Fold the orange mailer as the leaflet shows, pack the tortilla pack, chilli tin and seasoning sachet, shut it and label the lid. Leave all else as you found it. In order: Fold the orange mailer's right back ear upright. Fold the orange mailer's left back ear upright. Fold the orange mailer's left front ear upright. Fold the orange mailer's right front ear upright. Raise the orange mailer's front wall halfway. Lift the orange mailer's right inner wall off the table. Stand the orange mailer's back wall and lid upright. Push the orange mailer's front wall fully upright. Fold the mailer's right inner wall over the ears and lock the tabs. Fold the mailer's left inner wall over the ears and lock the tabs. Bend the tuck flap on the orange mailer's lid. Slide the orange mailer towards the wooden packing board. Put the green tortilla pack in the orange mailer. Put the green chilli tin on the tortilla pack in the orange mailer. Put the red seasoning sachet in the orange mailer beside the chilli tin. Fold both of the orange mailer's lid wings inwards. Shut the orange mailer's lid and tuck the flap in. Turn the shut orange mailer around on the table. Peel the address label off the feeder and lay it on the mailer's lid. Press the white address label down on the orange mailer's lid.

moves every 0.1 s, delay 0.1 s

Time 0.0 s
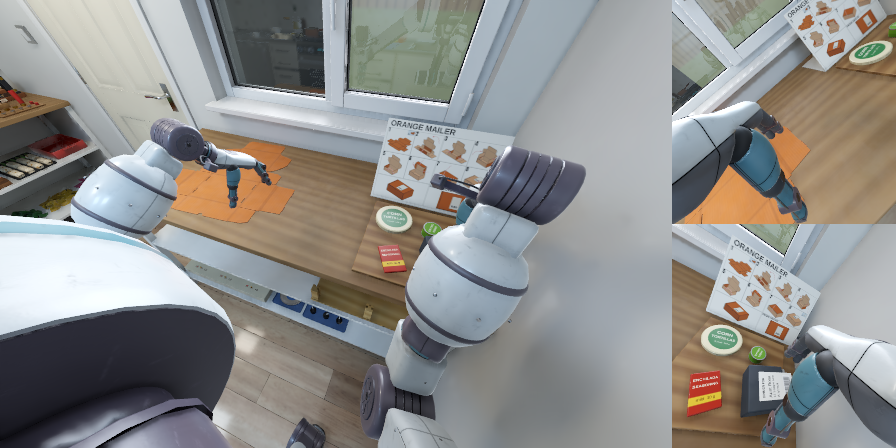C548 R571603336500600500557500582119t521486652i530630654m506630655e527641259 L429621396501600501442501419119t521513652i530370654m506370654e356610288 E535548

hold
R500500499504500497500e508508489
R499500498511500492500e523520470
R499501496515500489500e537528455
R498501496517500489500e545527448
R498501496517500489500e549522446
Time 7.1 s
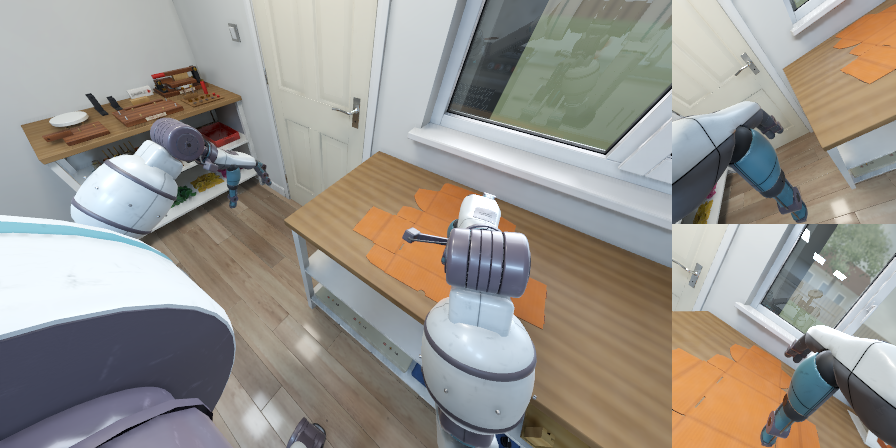C548 R571603335524591534552458574119t521486652i530630654m506630655e555655228 L429621396501600501442501419119t521513652i530370654m506370654e356610288 E535548

hold
hold
hold
hold
hold
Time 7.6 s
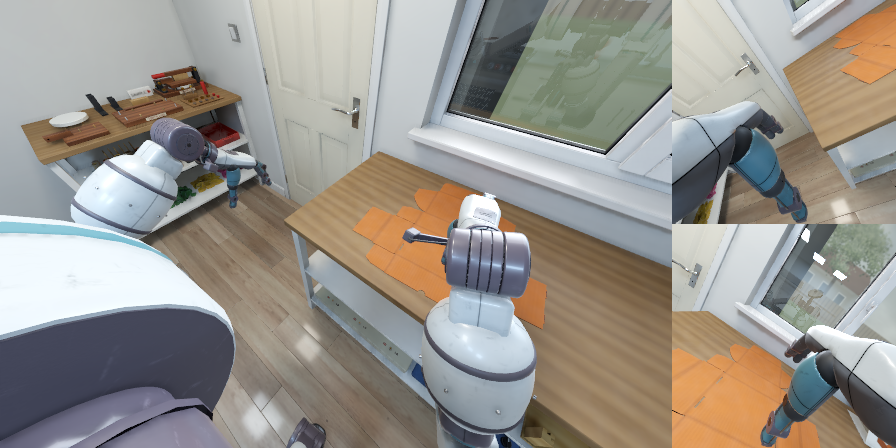C548 R571603335524591534552458574119t521486652i530630654m506630654e555655228 L429621396501600501442501419119t521513652i530370654m506370654e356610288 E535548

hold
hold
E496500
E476500
E445500
E412500
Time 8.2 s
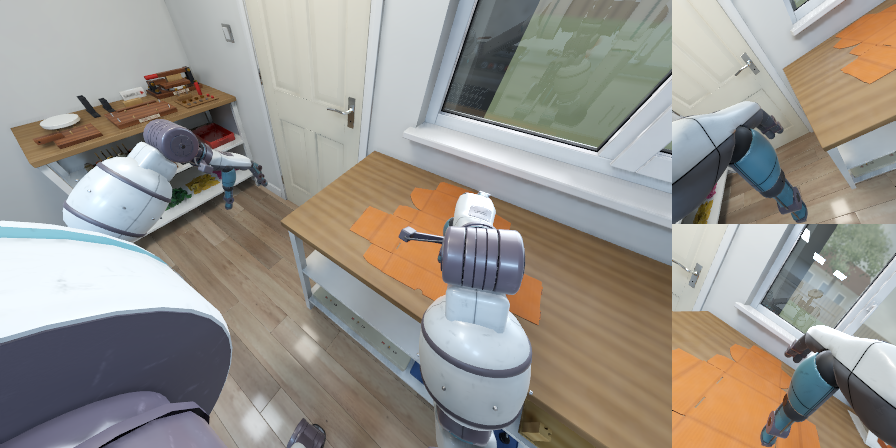C548 R563603340522591536547458578119t521486652i530630654m506630654e555655232 L417621390501600501448501415119t521513652i530370654m506370654e352610277 E531548

E391501
E389501
E408501
E441500
hold
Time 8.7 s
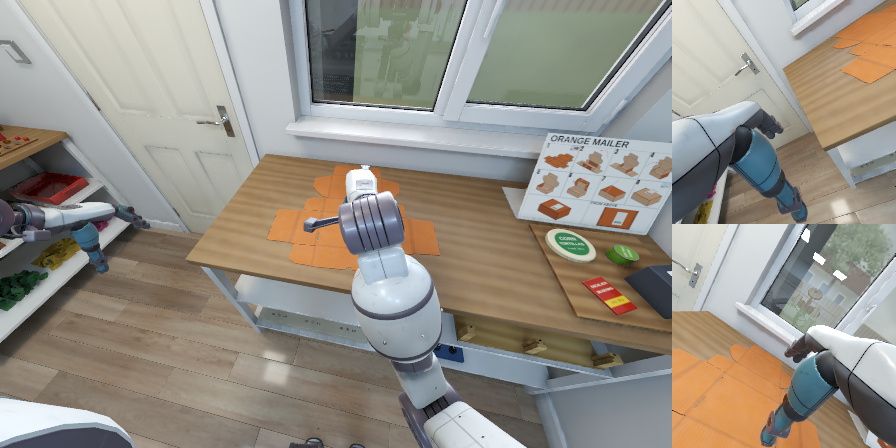C548 R504603358502591542504458591119t521486652i530630654m506630654e548655259 L352621332500600501495501400119t521513652i530370654m506370654e348610202 E502548

hold
hold
hold
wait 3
Li498500500m500510500
Li496500500m500537493
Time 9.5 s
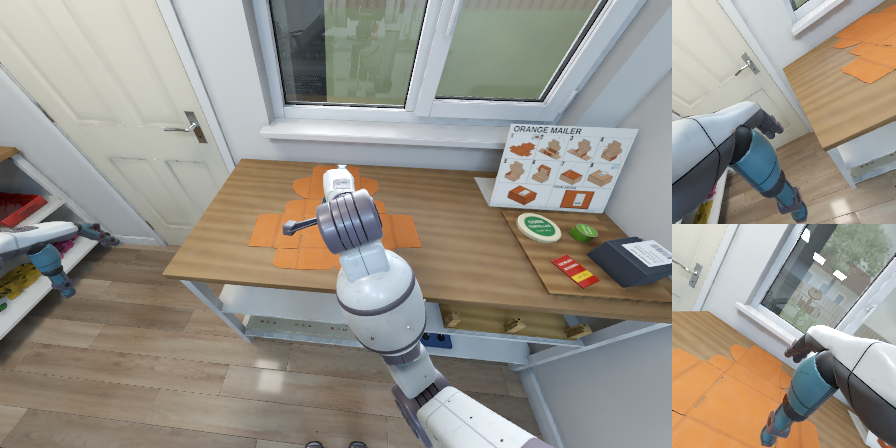C548 R499603358500591542500458591119t521486652i530630654m506630654e547655261 L348621326500600501499501400119t521514652i529370654m506377654e350610196 E500548

Li493500499m501564468
Li494500499m502559450
Lm503534450
hold
hold
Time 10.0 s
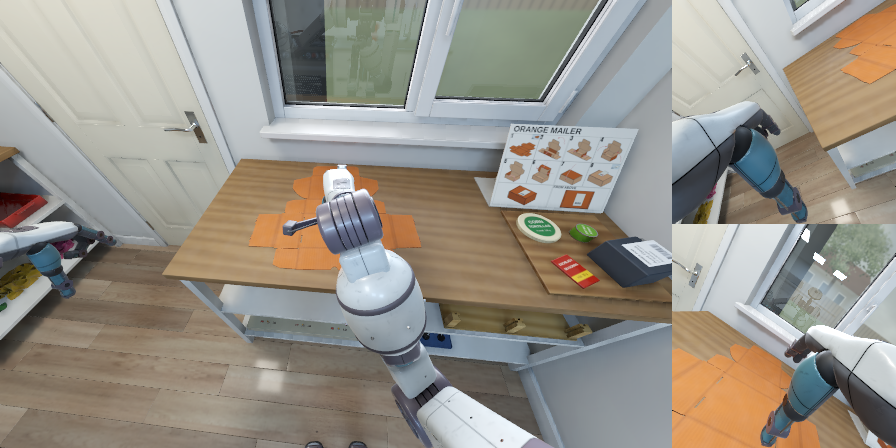C548 R499603358500591542500458591119t521486652i530630654m506630654e547655261 L348621326500600501499501400085t521514652i522371653m508445597e350610196 E500548

Lm500500496
hold
hold
Ri498500500m500490500
Ri496500500m500464492
Ri493500499m501437468
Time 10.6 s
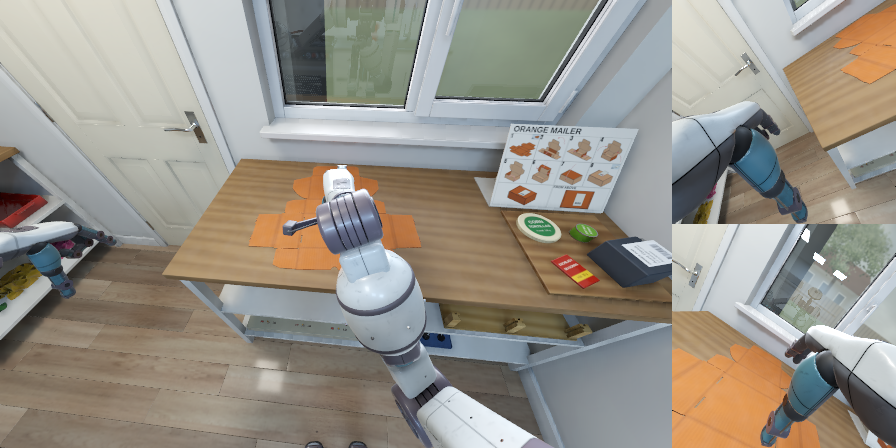C548 R499603358500591542500458591109t521486652i527629653m506603650e547655261 L348621326500600501499501400086t521514652i522371653m508445593e350610196 E500548

Ri494500499m502442448
Rm503466451
Rm502488472
Rm501497489
hold
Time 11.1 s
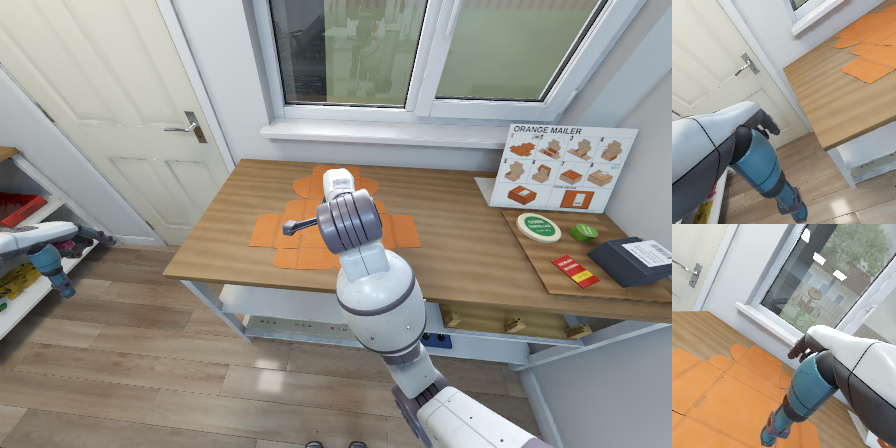C548 R499603358500591542500458591085t521486652i522629653m509555595e547655261 L348621326500600501499501400086t521514652i522371653m508445593e350610196 E500548

hold
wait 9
R501501501500499500500i500498501 L503501502i499502501
R507506508499495499500t500504501i499489502e530496511 L519504512500502500500t500496501i499511502
R513512516498491499500t500507502i499486502e559490521 L536507524500505500500t500493502i500514502
R519516523497488499500t500509501i500486501e576484524 L548509532500507500500t500491501i500514501
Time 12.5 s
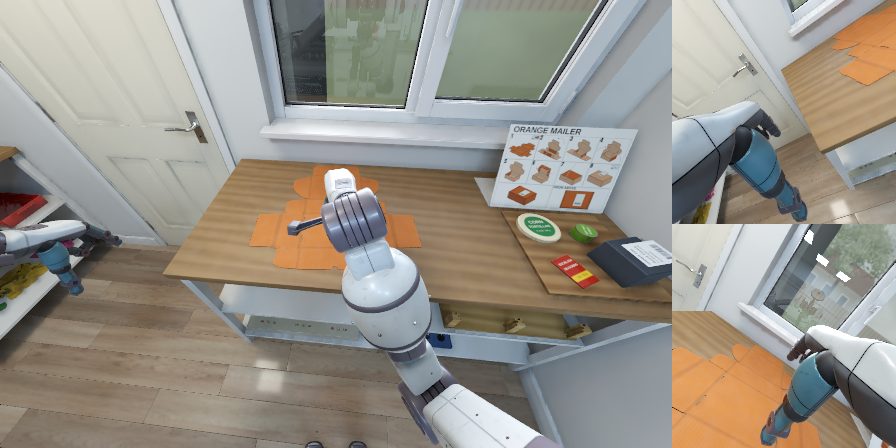C548 R501605361499591541494459591077t522490653i521619655m509555593e559653265 L355622331500600501496501400077t522510653i521381655m508445593e349610200 E500548

R520518524496487499500t500510500i500489500e566484516 L550509533500507500500t500490501i500511500
R519517522496487499500t500511500i500490500e549487507 L548509531500506500500t500489500i500510500
R517515520497488499500t500510500i500489495e537491502 L546510530501506500500t500490500i500510495
R516516520497488499500t499510500i501489489 L546510531501506499500t500491499i500504499
R517517522497487499500t500509499i503490484 L548510532501507499500t500491499i500503496e501503540
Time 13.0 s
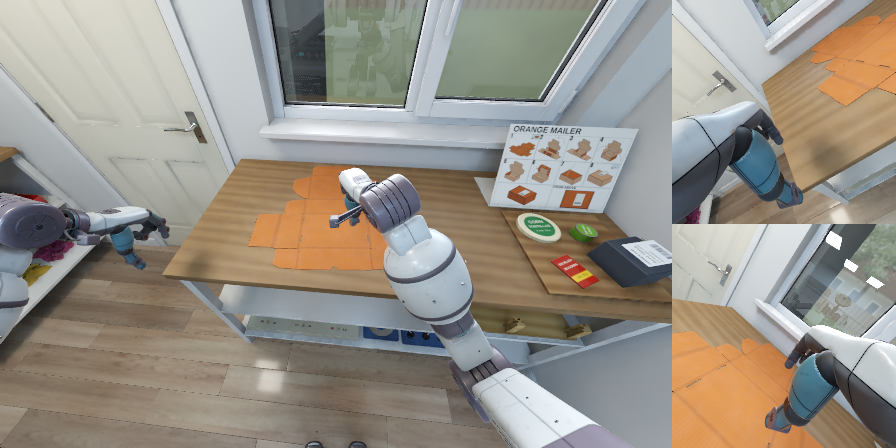C548 R509614371494594534474465590050t521506653i522599649m509555593e583647270 L379627347500600500485500401052t522494654i521398652m508445593e344606217 E500548

R518516523497487500500t501510493i503492486 L549509533501507500500t500492495e506508543
R519516523497487500500t502511486i501497492 L549510532500506500500t500493500i501508497m500500499e511514544
R518517522497487499500t502511482i500498497 L548510531500506499500t500500501i500500499m500501500e516517545
R517516521497487499500t501505490 L548509532501506499500t500500498e521520544
R517516521497488499500t500504493 L548509532501507499500t500493500i500505500m500500499e525521543
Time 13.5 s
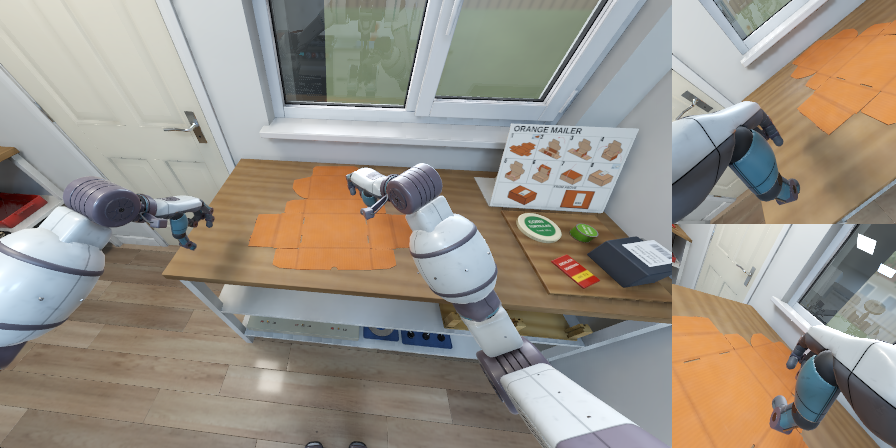C548 R517623382489596527453471584030t524523636i525591635m509555593e596641272 L404632363500600500474500404043t522486652i522400649m508446593e350612239 E500548

R518516522497488499500t499500501i500498499m500499499 L548510531501507499500t500502500i500498500m500499500
R518516522497488499500t500504501i501494498m500499497 L548510531500506500500t500500498i500498500m500500501
R517516522497487499500t501501498i500501500m499500500 L548510531500506500500t500495500i500504500m500500499
R517516522497487499500t501501497m500500501 L548509532501506500500t500486499i501513498m500501496
R517517522497488499500 L547510531501506499500t499502498i500497500m500500501
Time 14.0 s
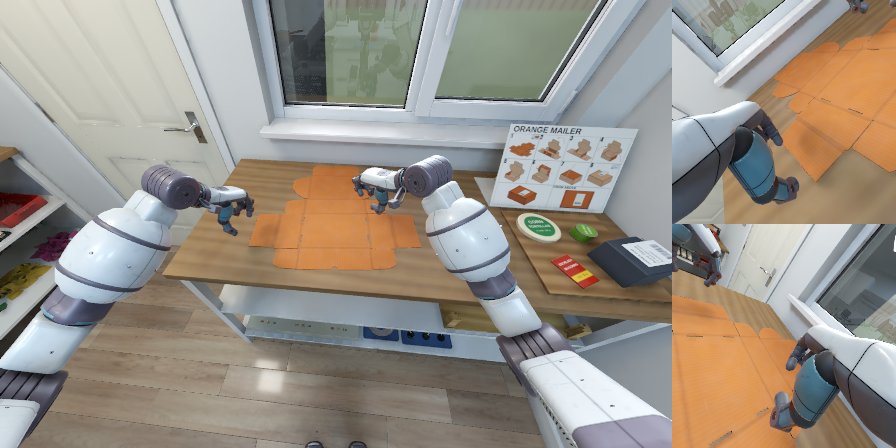C548 R526631392487597519435477573026t524526634i525590635m508554592e604633278 L428637379500600500463500407032t522479651i522407649m508446591e365621261 E500548

R517516522497488499500i500501500 L547510531501506500500m500500502
R517516521497488499500 L547510531501506500500i499491501
R517516521497488499500 L548509532501507500500
R517517521497488499500 L548510531500507499500
R516516522497488499500 L547510531500506499500
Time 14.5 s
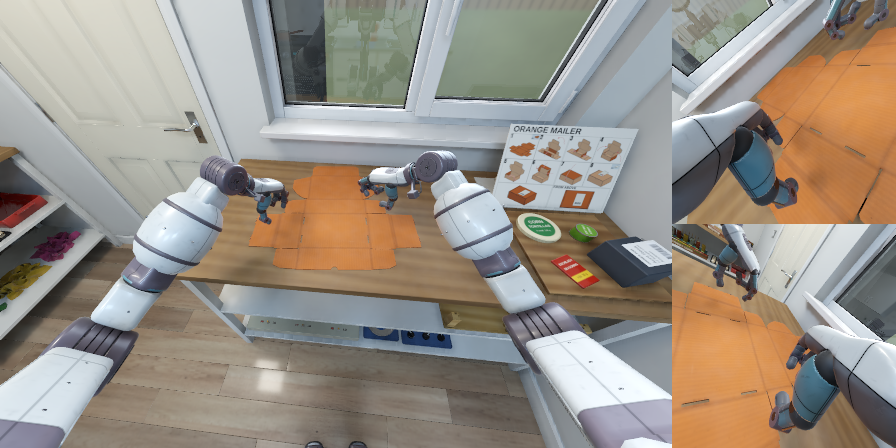C548 R534640403486598511421482559027t524525633i525591635m509554593e606625286 L453641394500600500452500412043t521485649i522399650m508446593e383625281 E500548

R516516522497488499500 L547510531501506500500
R516516521497488498500 L547510531501506500500
R516516521497488498500 L547510531501506500500
R516516521497488498500 L547510531501506500500
R515515520497489498500 L544509529501506500500
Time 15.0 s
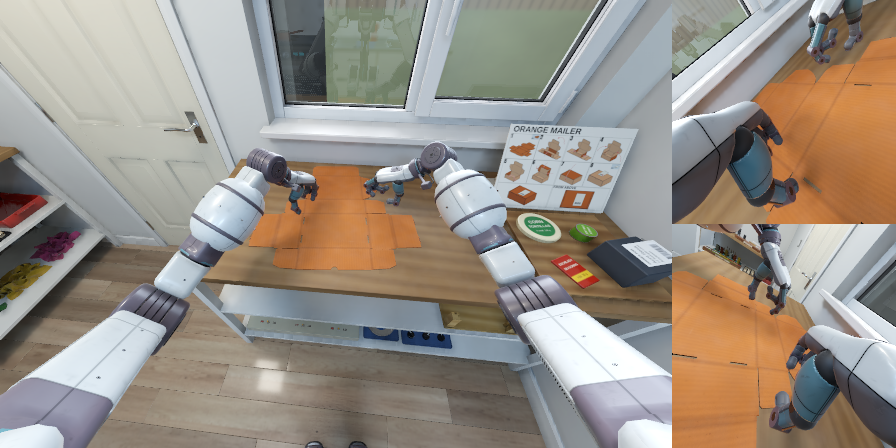C548 R543648413487599502410487541027t524525633i525591635m509554593e602617299 L477646410499600499443499418043t521485649i522399650m508446593e404624297 E500548

R510509513498493499500 L528506519
R504503505 L511502507
hold
hold
L498500500
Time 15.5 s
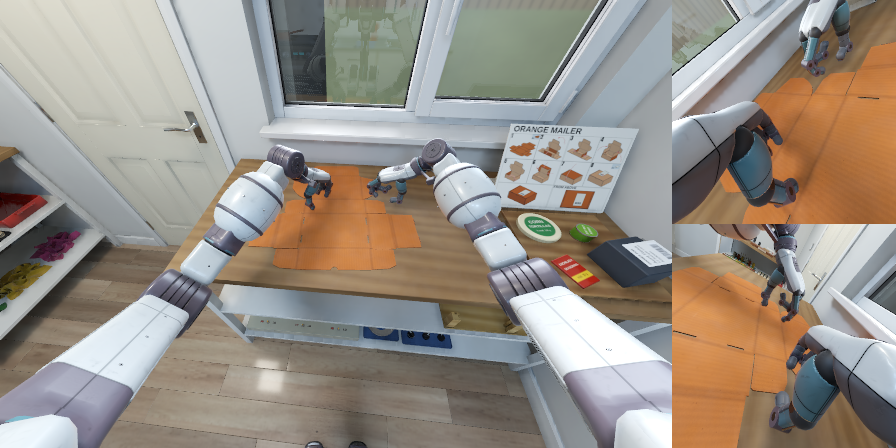C548 R545650417487599500407488535027t524525633i525591635m509554593e600614303 L485647415499600500440500420043t521485649i522399650m508446593e410623302 E500548

hold
R501502501
R501502501
hold
hold
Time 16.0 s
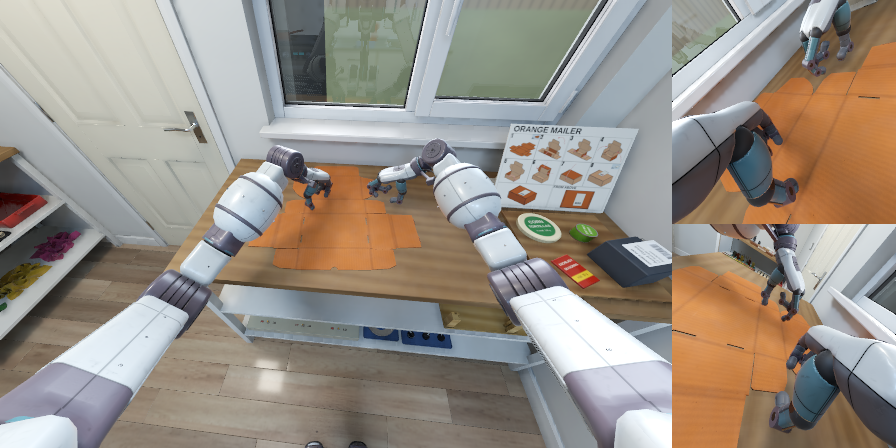C548 R545651417487599500407488535027t524525633i525591635m509554593e599614303 L484648415500600500441500420043t521485649i522399650m508446593e410623302 E500548

hold
hold
R498511500 L501509499
R496521499 L502517499
R496525499 L502520499
R498517500 L500515500
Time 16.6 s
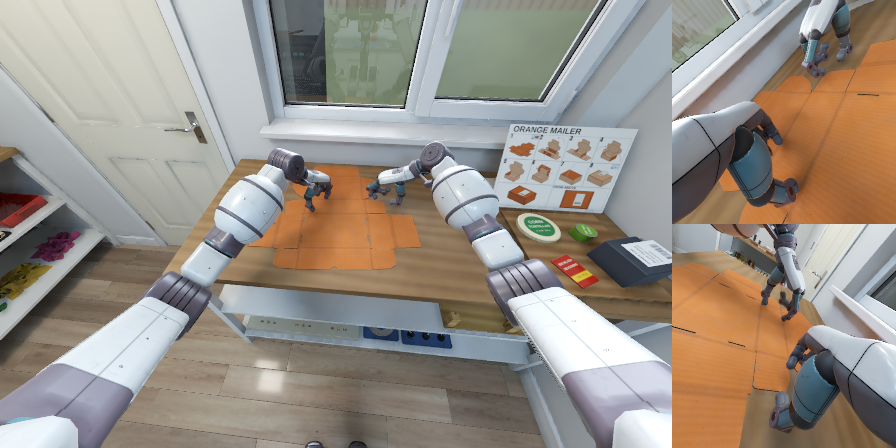C548 R544656416487599500407488535027t524525633i525591635m509554593e598616303 L485651415500600501441501420043t521486649i521400649m508446593e411624301 E500548

R500510501 L500516499499501500500t500499500
hold
Li500499501
L500516501
R500506502t501498502 L500515501
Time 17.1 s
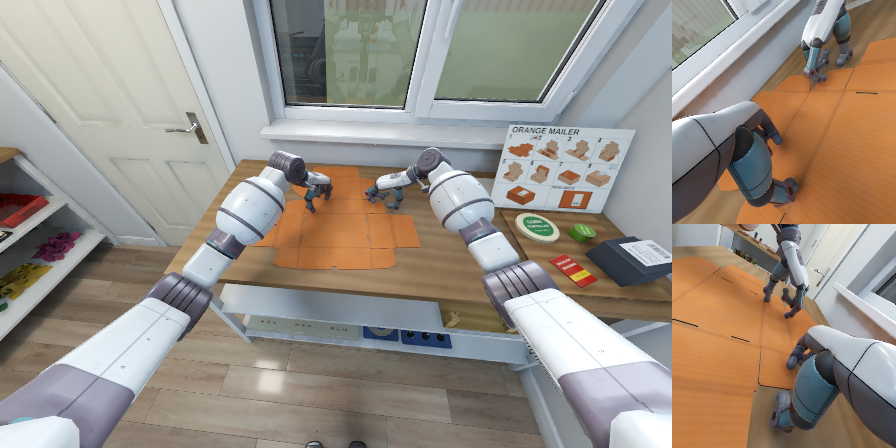C548 R544658417488599500407489535026t523526632i525591635m509554593e597616304 L485651416500600501440501420042t521485648i521399649m508446593e411624302 E500548

R500505502 L501512501
R499504502t502498503 L502508501
R495504502 L502507501i501500501
R491504501t502498503 Lt501501500
R487505501
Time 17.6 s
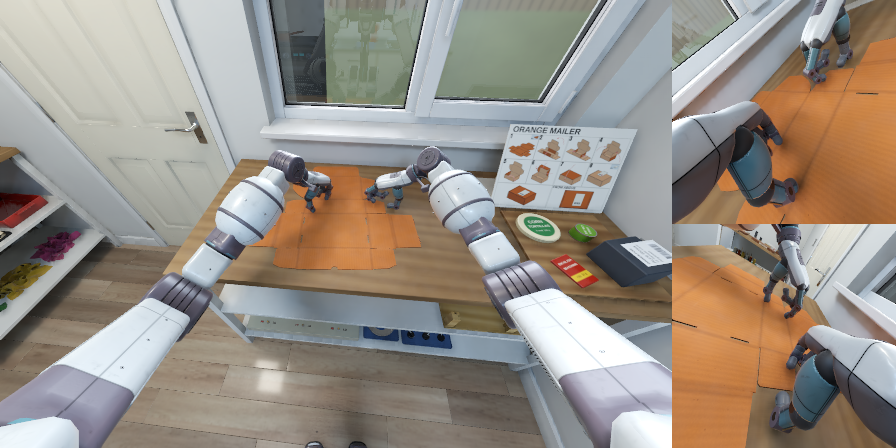C548 R543658417489599500407489535027t524525633i525591635m509554593e597616303 L485651415500600501440501420043t520485649i521399650m508446593e411624301 E500548

R487505501
R490503501 Lt502500500
R492501501 Lt503499500
R493497501
R492492501500501504500t502503498 Lt503498500i501498501
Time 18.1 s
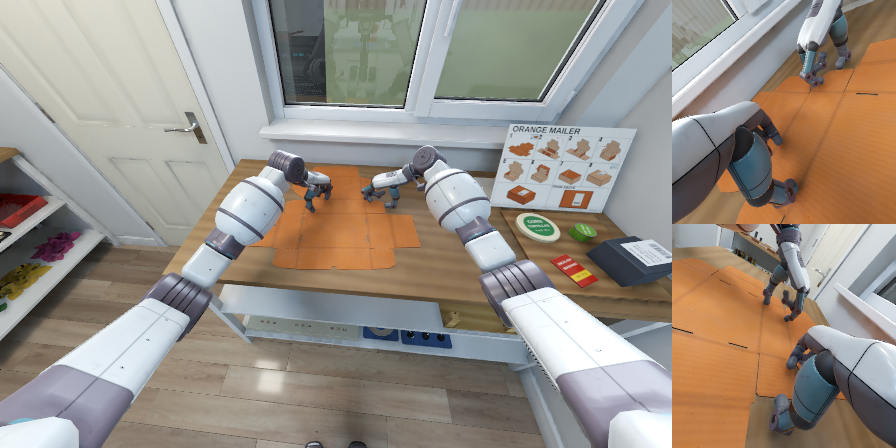C548 R540657417488599500407489535031t523521636i525591635m509554593e596616304 L485651415500600501440501420042t521486648i521400650m508446593e410624301 E500548

R491484501501501509500
R491478500501501515500t503505496 Lt502498499
R489476500500500519500t502506496 Lt501499499i501497501
R487478501500500521500 Lt500499499
R483480502500500522500t501504498 Lt499501501i500496501
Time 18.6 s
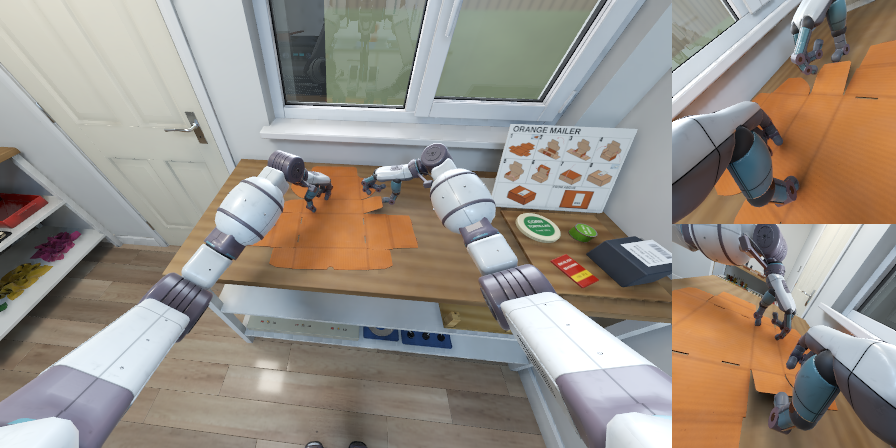C548 R536645417465594501412467535027t526525632i525591635m509554593e594618303 L485651416500600501440501420040t523483647i522400650m508446593e410624301 E500548

R482484501500500521500
R480487501500500521500t499502500 Lt499502501i500497500
R478491502500501520500t499500501 Lt498502501
R472498504500501516500t499499502 Lt497502501
R466506504500500510500t498498502 Lt497503500
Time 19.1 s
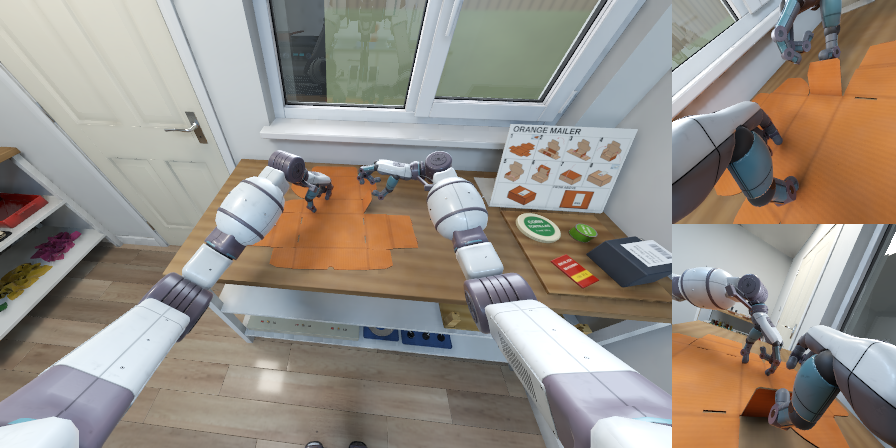C548 R523638417435576501429439535025t525527632i525591635m509554593e585624301 L485651415500600501440501420041t522484649i521399650m508446593e411624301 E500548

R462513504 Lt498503500
R463518503t499499501
R467525502t499499501
R472527501
R483520501t500499501 Lt499503500
